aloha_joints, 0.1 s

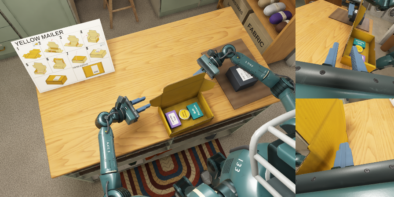R joints 46 39 -41 82 -61 71 -71, 514 -109 161, -1 94 -35, 100 1 -1, 0. L joints 60 48 -60 77 -44 69 -78, 529 147 188, -1 -94 -34, -100 0 2, 30. Torso joints 443. Base. Camera 209 344 1139, 32 -21 -92, -55 -84 0
[1.055, 0.830, -1.040, 1.346, -0.760, 1.207, -1.356, 0.27, 0.806, 0.683, -0.716, 1.427, -1.065, 1.248, -1.235, 0.00, 0.443, 0.000, 0.000, 0.000]

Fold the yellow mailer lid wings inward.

[1.077, 0.740, -1.048, 1.196, -0.776, 1.255, -1.407, 0.27, 0.805, 0.684, -0.716, 1.428, -1.064, 1.248, -1.235, 0.00, 0.443, 0.000, 0.000, 0.000]
